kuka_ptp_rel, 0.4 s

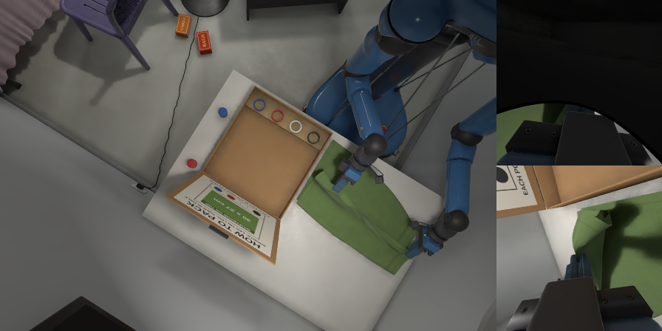R joints -19 -9 130 -25 -81 120, 492 -173 140, 70 -20 -69, -66 19 -73, 5. L joints -1 11 97 12 -65 74, 654 166 89, 69 -20 -70, 67 -20 72, 5. Torso joints 642. Base. Camera 566 -492 1445, -5 -1 -100, -27 96 0

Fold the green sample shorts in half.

R: PTP_REL {A1 -6.25, A2 -8.31, A3 -1.66, A4 -6.65, A5 8.15, A6 10.47}
R: GRIP(0.0)
L: PTP_REL {A1 1.33, A2 -5.03, A3 1.48, A4 2.84, A5 5.92, A6 -2.82}
L: GRIP(2.0)
